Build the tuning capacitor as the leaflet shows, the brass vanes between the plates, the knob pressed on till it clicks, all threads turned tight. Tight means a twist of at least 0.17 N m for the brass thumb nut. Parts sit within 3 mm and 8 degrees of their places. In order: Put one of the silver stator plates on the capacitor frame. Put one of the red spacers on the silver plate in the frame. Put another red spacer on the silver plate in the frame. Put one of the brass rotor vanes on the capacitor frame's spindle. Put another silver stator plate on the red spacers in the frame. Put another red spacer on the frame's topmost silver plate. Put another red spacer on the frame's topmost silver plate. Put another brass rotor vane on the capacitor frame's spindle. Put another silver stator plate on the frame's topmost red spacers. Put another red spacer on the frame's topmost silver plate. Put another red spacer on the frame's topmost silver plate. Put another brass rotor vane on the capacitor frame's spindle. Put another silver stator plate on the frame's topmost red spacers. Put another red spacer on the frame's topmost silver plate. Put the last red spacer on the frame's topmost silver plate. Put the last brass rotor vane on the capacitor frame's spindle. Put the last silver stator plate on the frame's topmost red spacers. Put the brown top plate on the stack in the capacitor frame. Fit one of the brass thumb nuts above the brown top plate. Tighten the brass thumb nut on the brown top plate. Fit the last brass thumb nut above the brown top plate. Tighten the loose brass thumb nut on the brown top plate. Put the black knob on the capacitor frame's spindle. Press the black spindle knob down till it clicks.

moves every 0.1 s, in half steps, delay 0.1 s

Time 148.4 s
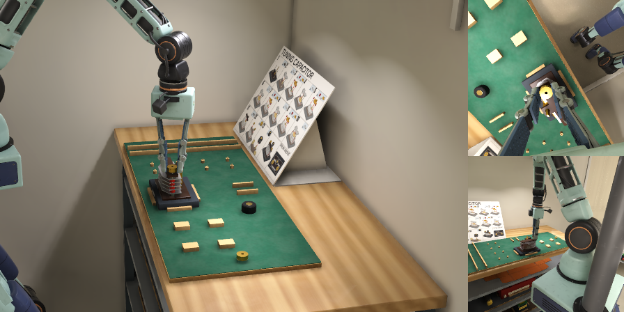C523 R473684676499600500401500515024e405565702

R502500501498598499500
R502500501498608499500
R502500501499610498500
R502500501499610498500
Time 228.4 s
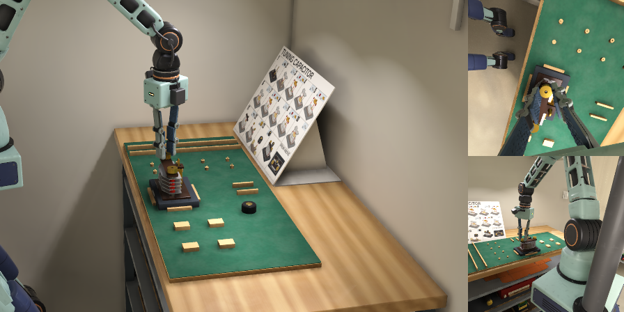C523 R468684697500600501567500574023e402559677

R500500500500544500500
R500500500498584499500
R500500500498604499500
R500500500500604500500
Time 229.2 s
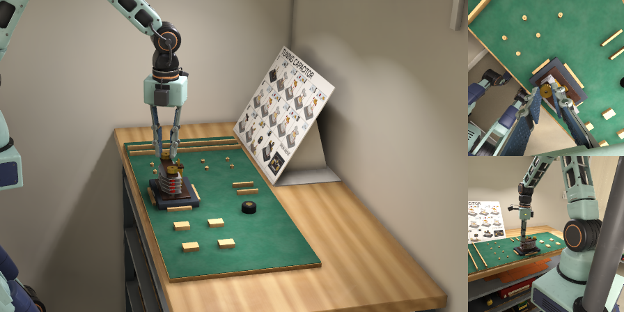C523 R468684697501600500593499463023e400559684

R500500500500606500500
R498500499500606500500
R498500499498606499500
R498500499500606500500
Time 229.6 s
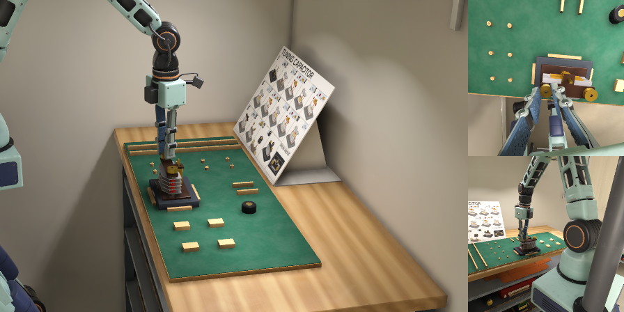C523 R468684697501600500539499408023e399559688

R498500499500606500500
R498500499500604500500
R498500499499604502500
R498500499499606502500
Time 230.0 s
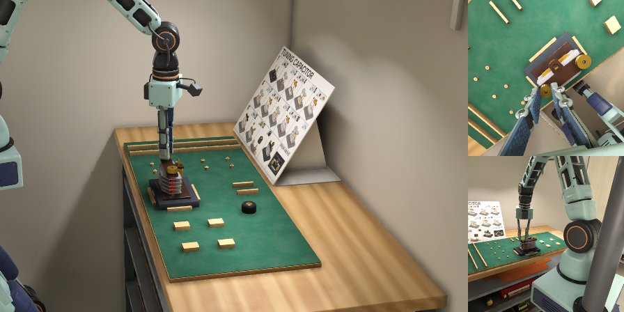C523 R468684697501600499463500407023e399559692

R498500499500608500500
R498500499498602499500
R500500500498578499500
R500500500500476500500
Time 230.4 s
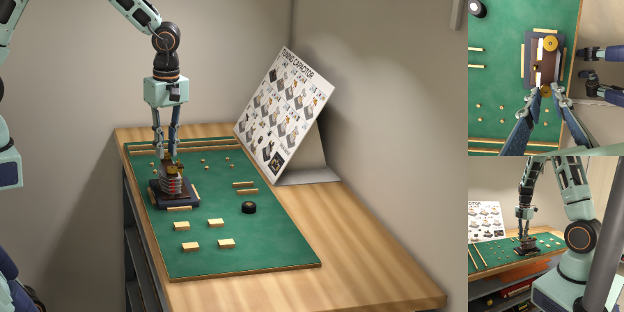C523 R468684697500600499410500457023e398560697

hold
hold
hold
hold
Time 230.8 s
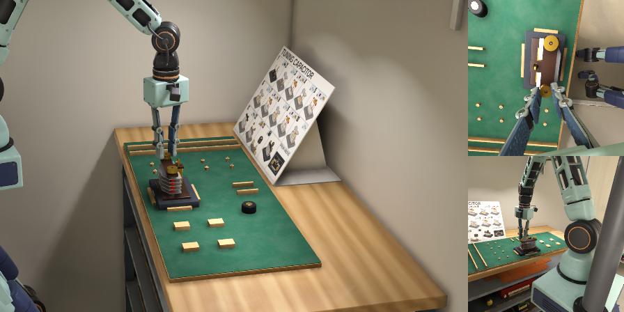C523 R468684697500600499418500443023e398560695

R500500500500510500500
R500500500500522500500
R500500500500530500500
R500500500500528500500
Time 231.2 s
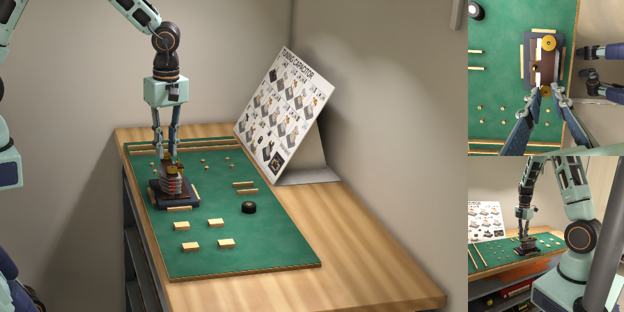C523 R468684697500600499413500451023e398560696

R500500500500522500500
R500500500500514500500
R500500500500512500500
R500500500500512500500
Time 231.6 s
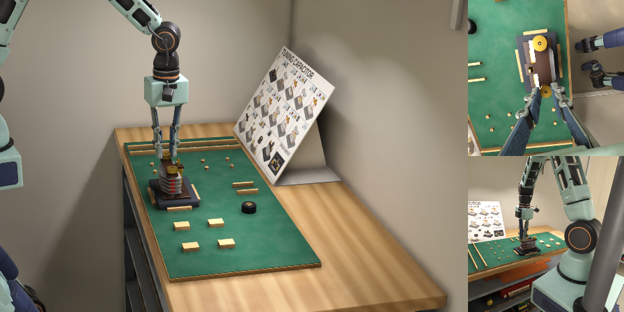C523 R468684697500600500407500463023e398560697

R500500500500510500500
R500500500500510500500
R500500500500512500500
R500500500500512500500
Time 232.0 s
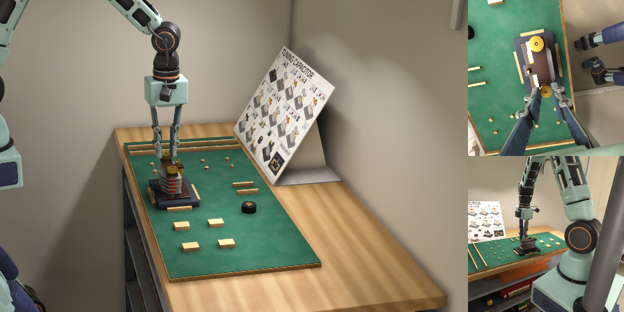C523 R468684697500600500405500470023e398560697

R500500500500512500500
R500500500500512500500
R500500500500512500500
R500500500500512500500
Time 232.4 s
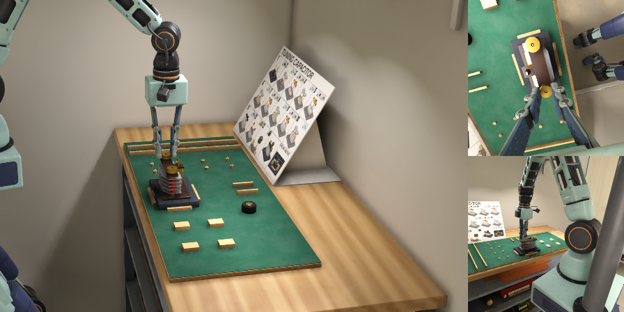C523 R468684697500600500402500478023e398560698

R500500500500512500500
R500500500500512500500
R501500498500510500500
R501500498500510500500
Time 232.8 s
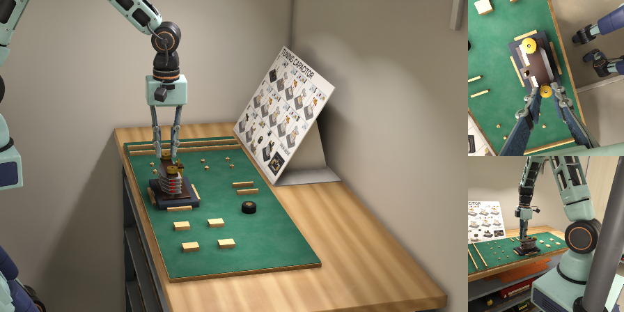C523 R468684697500600500401500484023e398560698

R501500498500512500500
R500500500500512500500
R500500500500512500500
R500500500500512500500
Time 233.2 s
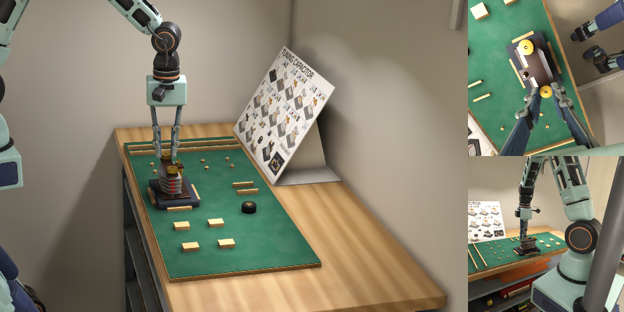C523 R468684697500600500400500490023e398561698

R500500500500512500500
R500500500500512500500
R500500500500512500500
R500500500500512500500
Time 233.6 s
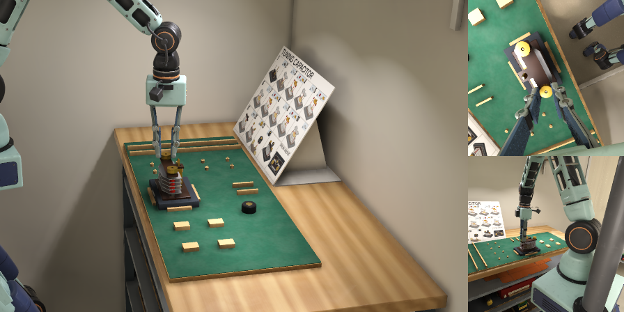C523 R468684697500600500400500498024e398561699

R500500500498518499500
R500500500498526499500
R500500500500530500500
R500500500500530500500
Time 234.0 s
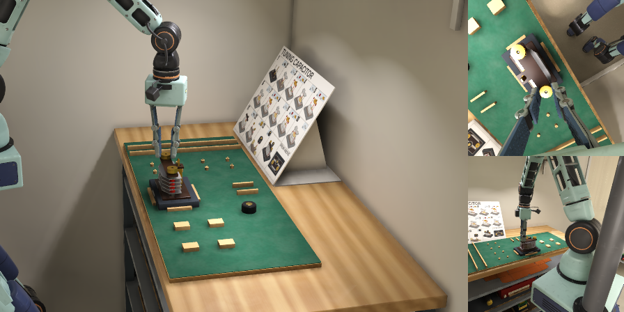C523 R468684697500600499401500512024e398561700

R500500500500530500500
R500500500500528500500
R500500500500528500500
R500500500500528500500
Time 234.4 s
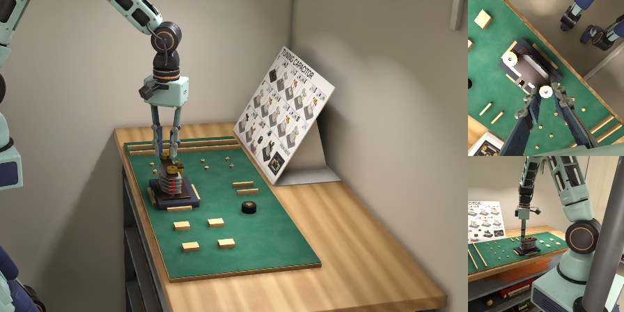C523 R468684697500600500406500533024e398561702

R500500500500528500500
R500500500500526500500
R500500500500516500500
hold
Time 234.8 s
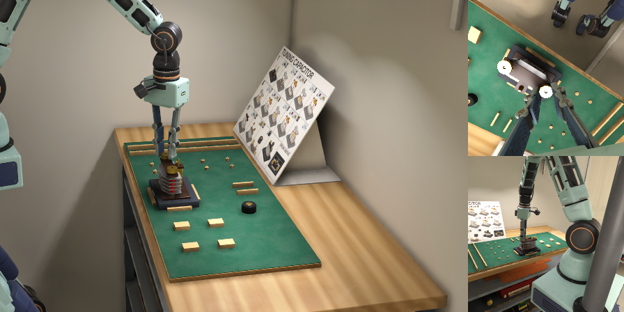C523 R468684697500600500414500551023e397562703

hold
R500500500500500500490
hold
R500500500500502500500
R500500500500512500500
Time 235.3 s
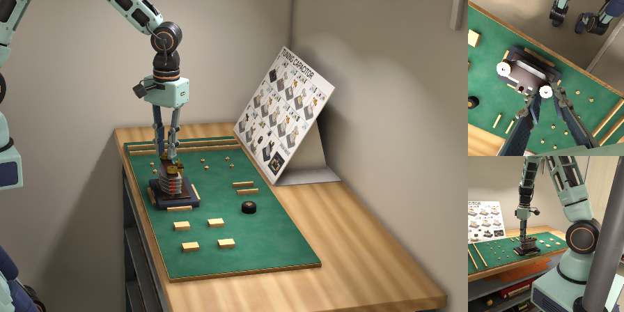C523 R468684697500600500414500551022e397562703

R500500500500522500500
R500500500500500500500
hold
hold
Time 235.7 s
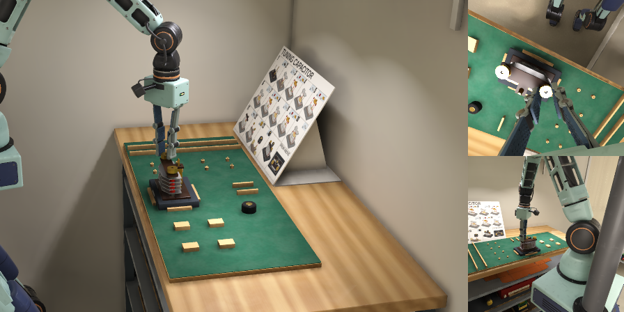C523 R468684697500600500416500555022e397562703

hold
hold
R500500500500496500511
hold
hold
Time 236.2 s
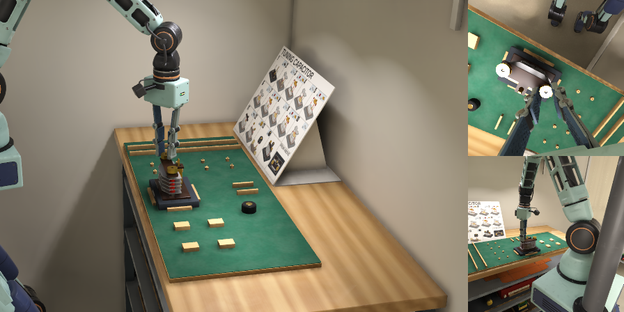C523 R468684697500600500415500553031e397562703

R500500500500500500500
hold
hold
R500482500
R502466499500494500512
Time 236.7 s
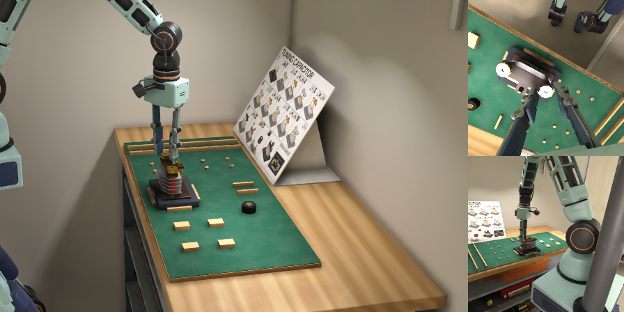C523 R468682697500600500415500553034e397561703

R517466490500470500500
R536476481500444500500
R554488471500432500500
R561496467500430500500
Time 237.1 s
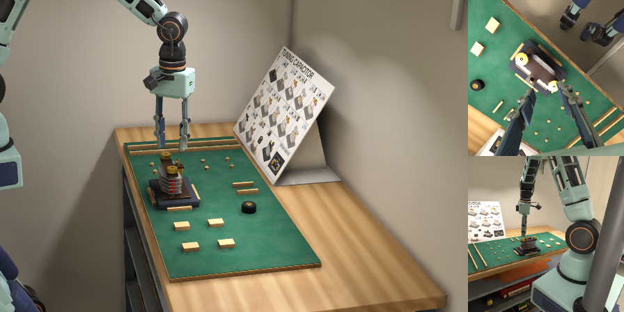C523 R475677694500600499402500522046e400562700

R563498466500428500500
R561500467500428500500
R558502468500430500500
R558506470501430498500
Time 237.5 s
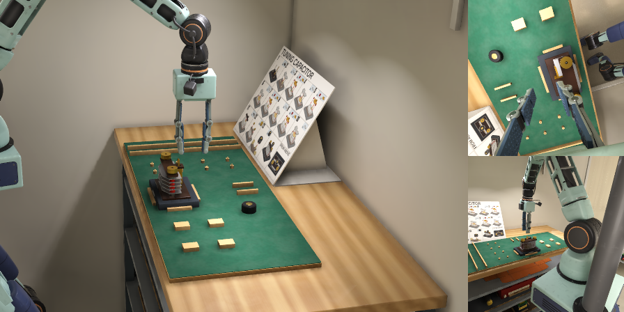C523 R488677686500600499405499469046e410567695

R555514472501430498500
R554518469501428498500
R552526471500428500500
R551532473500428500500
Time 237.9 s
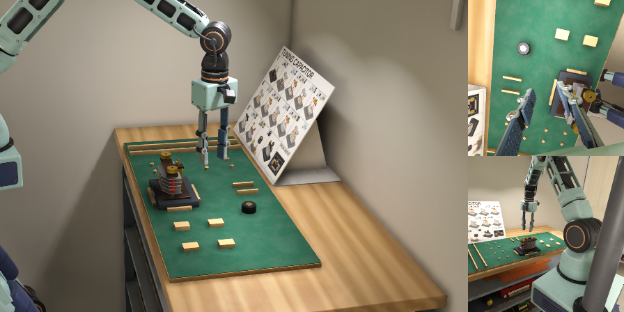C523 R500680680500600499434499425046e421574689

R551536474501430498500
R551536474501430498500
R549536474501430498500
R549538474501430498500
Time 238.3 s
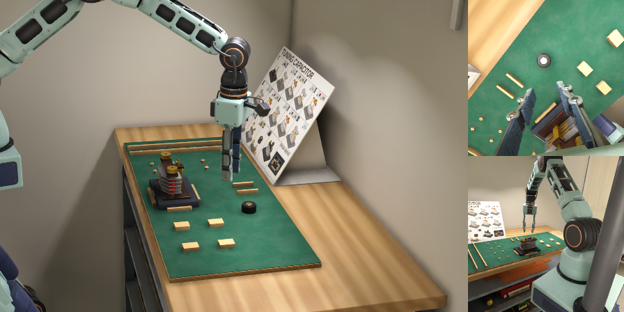C523 R511688675500600500481500402046e431583683

R549538472501430498500
R544534475500434500500
R527522485500458500500
hold
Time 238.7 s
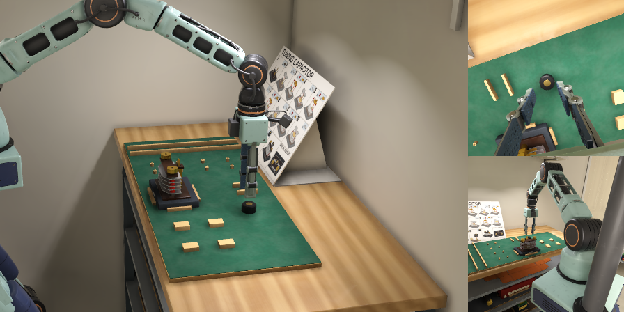C523 R519695669499600500525500403046e438593676

hold
hold
R500520500501502498500
R502540501501504498500
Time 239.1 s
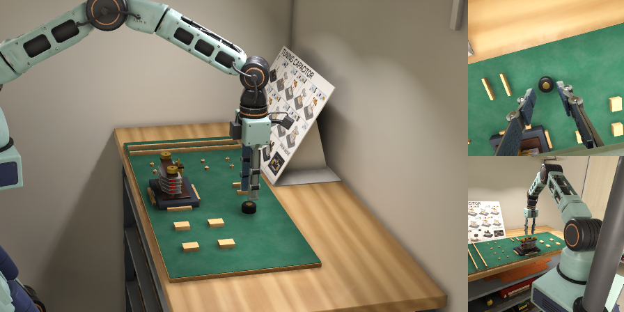C523 R519697670501600500526500403046e438593676

R502544501
R500536500
R498520499
hold
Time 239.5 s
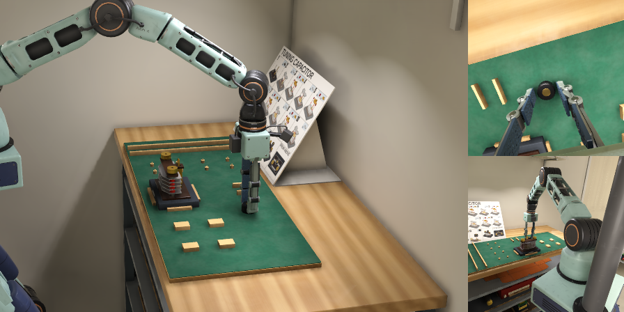C523 R519704670501600500524500403046e440597676

hold
R500500500500500500485
hold
hold
hold
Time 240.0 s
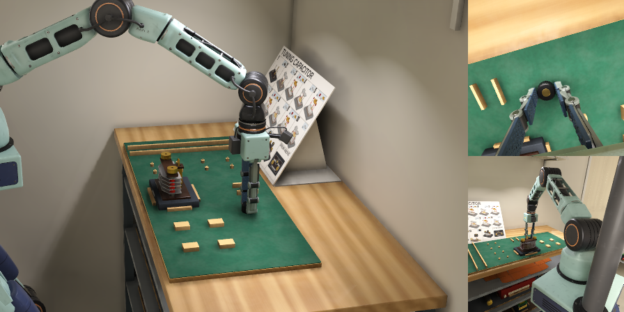C523 R519704669501600500524500403035e440597676

hold
R500500500500500500495
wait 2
R500478500
R495454503
R470436512
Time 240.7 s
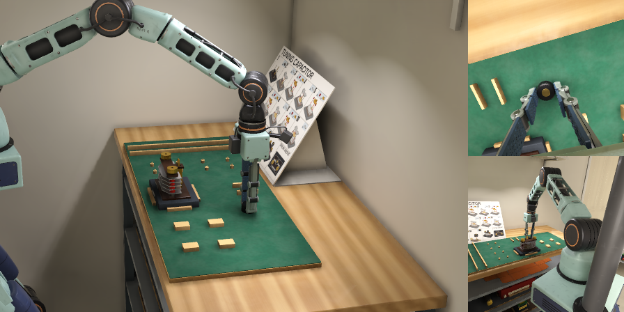C523 R520701670501600500524500403035e438594676

R443434526
R429430532
R425432531500500500500
R426436529
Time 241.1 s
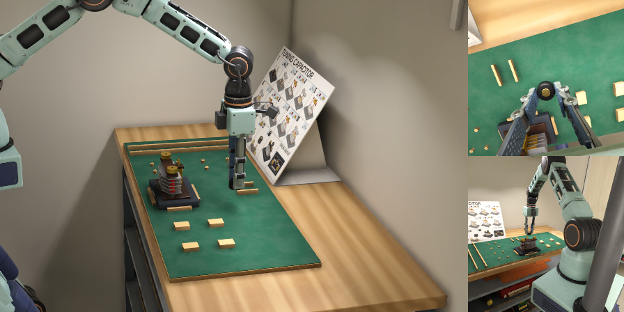C523 R507687675502600500524499403035e425576680

R425442531
R418456535
R410474540
R408498539499500502500
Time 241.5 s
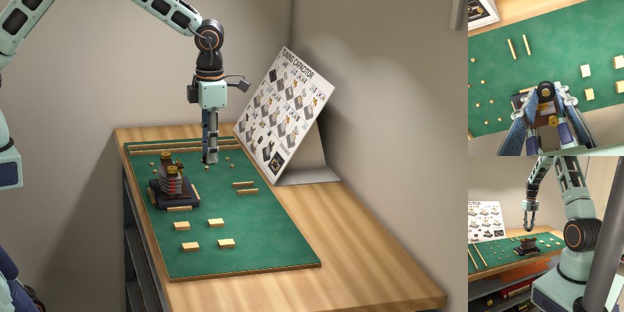C523 R490676682503600500524499403035e409563682

R418516535
R450516522
R481506507
hold
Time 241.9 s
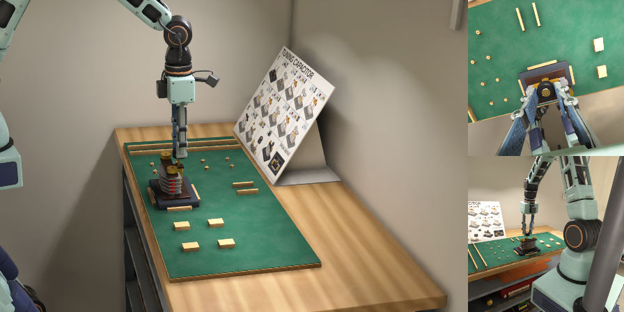C523 R476678688502600500524499403035e402559683

hold
R502500501
hold
hold
R502500501
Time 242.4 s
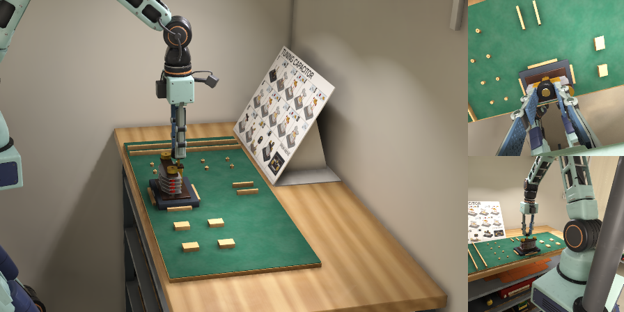C523 R476678688502600500524499403035e402560683

hold
hold
hold
R498502499501500498500
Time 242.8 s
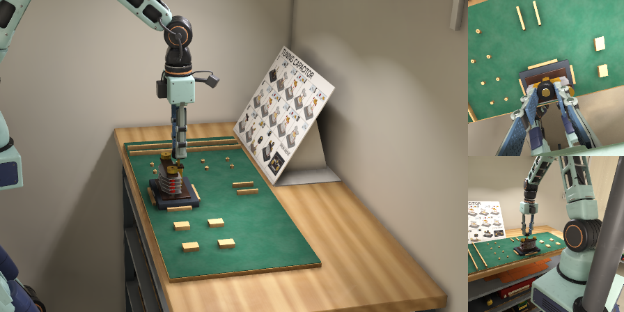C523 R476678688502600500524499403035e402560683

R498506499501500496500
R499508498
R498510499
R500512500
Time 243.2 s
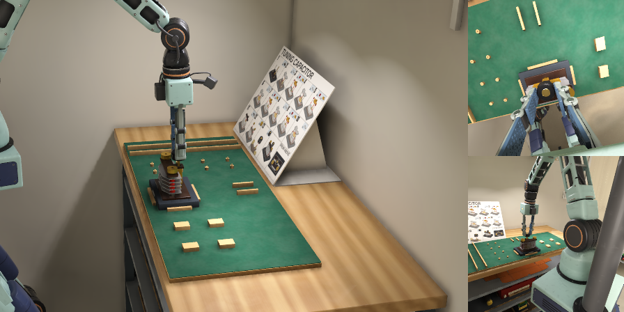C523 R476680688503600500524500403035e402559683

R500512500
R500512500
R500512500
R500508500
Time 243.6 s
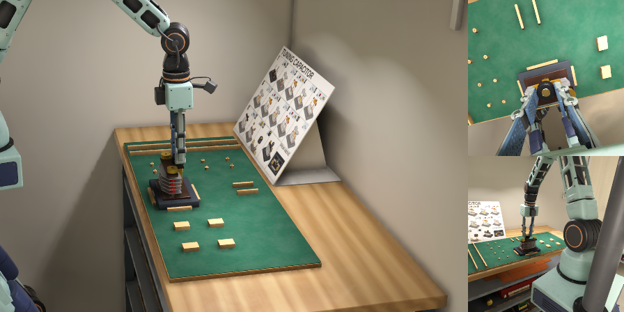C523 R476682688503600500524499403035e403560683

R500500500
hold
hold
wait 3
R500500500500500500510
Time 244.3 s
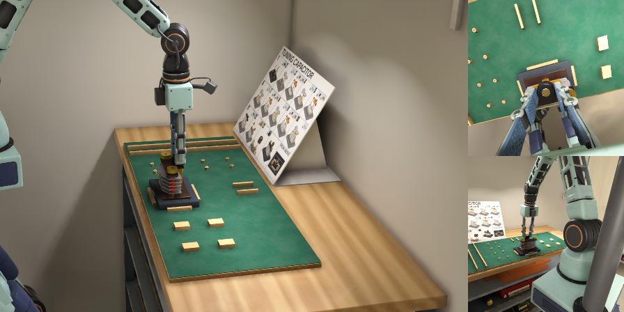C523 R476682688503600500524499403035e403560683

R500500500500500500507
hold
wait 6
R498500499
hold
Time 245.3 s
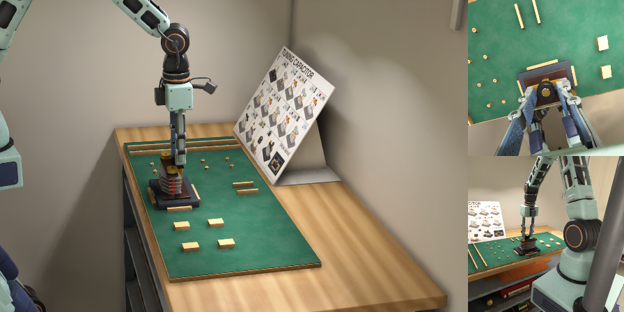C523 R476682688503600500524500403042e403560683

hold
hold
R502486501499500502500
R502472501499500504460
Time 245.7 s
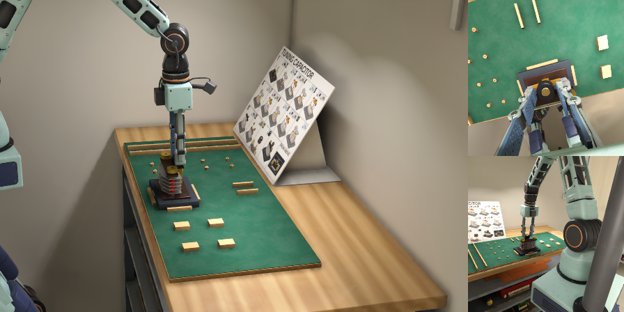C523 R476681688503600500524500403042e403560683

R500478500499500504460
R498494499499500502460
R500500500499500502465
R500500500
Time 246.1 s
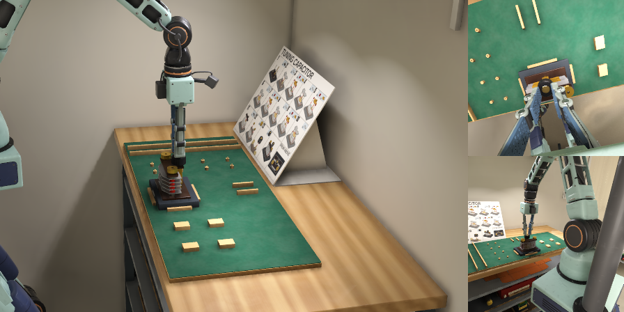C523 R476678688501600500524499403010e402560683

R500500500500500500500
hold
hold
R500506500
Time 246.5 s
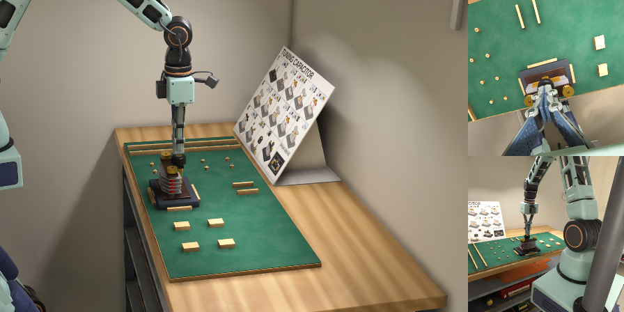C523 R476678688501600500524499403000e402560683

R500510500
R500512500
R500510500
R500512500
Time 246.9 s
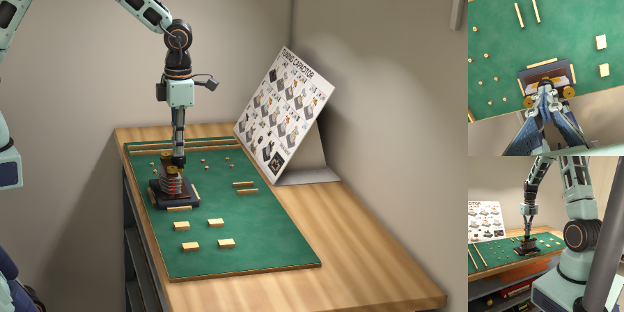C523 R476680688501600500524499403000e403560683

R500516500
R500520500
R500526500
R500530500
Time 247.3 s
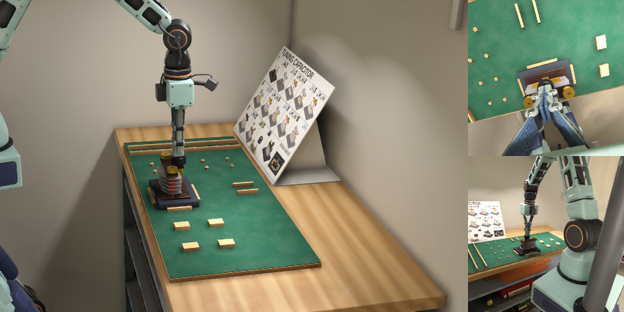C523 R476680688502600500524499403000e403560683

R500532500
R500534500
hold
hold
R500512500
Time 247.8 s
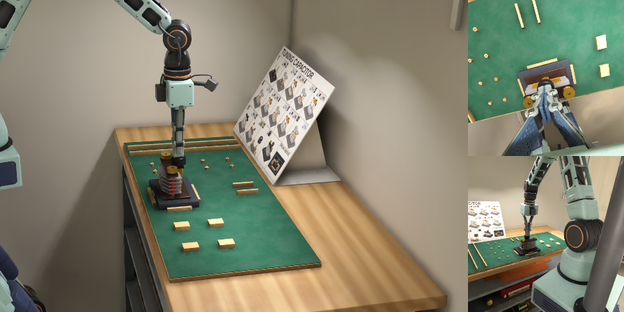C523 R476680688502600500524499403000e404560684

R500492500
R498470499
R494446498500500500540
R485428496500500500540
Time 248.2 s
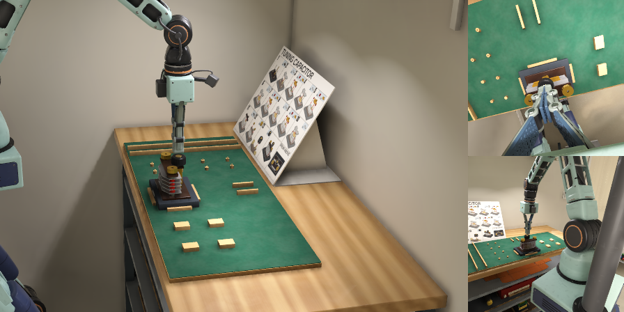C523 R475672688501600500524500403002e400559683

R477414494500500500540
R469406492500500500540
R469412492500500500540
R480446497499500502540
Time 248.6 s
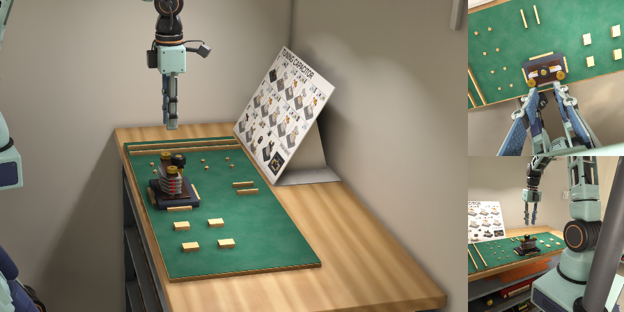C523 R469655686502600500524499403048e386553680

R494482500499500502540
R502502501499500502538
hold
hold
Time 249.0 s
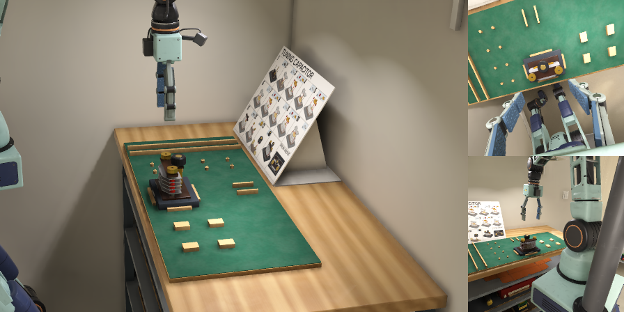C523 R468653686501600500524499403100e385553680

hold
hold
hold
hold
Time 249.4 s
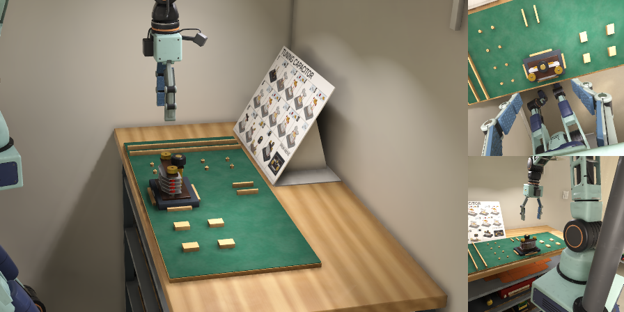C523 R468653686501600500524499403100e386553680

hold
hold
hold
hold
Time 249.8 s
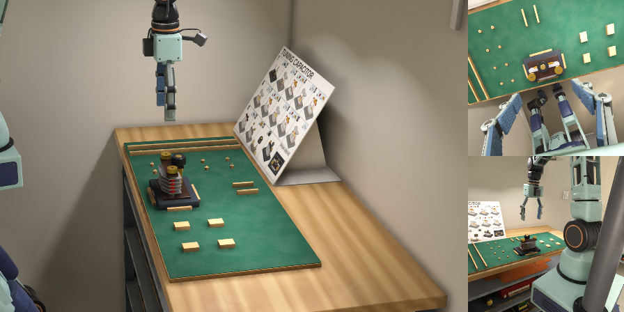C523 R468653686501600500524499403100e386553680

done
